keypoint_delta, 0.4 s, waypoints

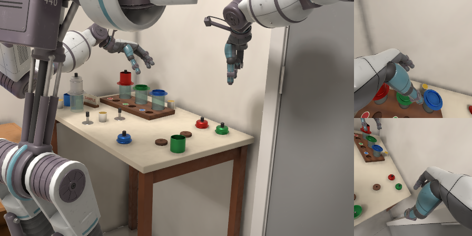R 201 316 1499, -1 100 0, 25 1 97, 50, tips 21 10 153, 21 106 155, 9 54 93. L -133 391 1978, 64 75 -20, -40 10 -91, 95, tips 21 0 155, 33 -116 155, 9 -115 155. Base. Camera 581, 1 30 95, 100 -4 0

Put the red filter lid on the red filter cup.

R500500500500500496502500504t500500500i500500500m500500500 L590516435448527524473524472t500492498i500510500m500510500 B500500500
